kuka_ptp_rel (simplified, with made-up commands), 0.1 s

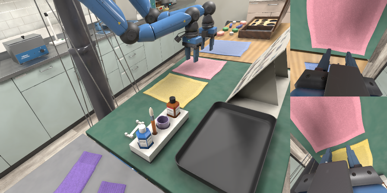R joints -33 26 73 0 -99 -18, 511 65 103, 0 0 -100, 78 -63 0, 46. L joints 3 26 72 0 -98 -119, 590 244 94, 0 0 -100, -90 44 0, 46. Torso joints 797. Base. Camera 569 -875 507, -31 77 -56, 95 27 -15

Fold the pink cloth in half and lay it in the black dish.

R: PTP_REL {A1 -0.51, A2 0.51, A3 -1.28, A4 -0.07, A5 0.61, A6 -3.20}
L: PTP_REL {A1 0.04, A2 0.04, A3 -0.09, A4 0.02, A5 0.04, A6 -0.04}
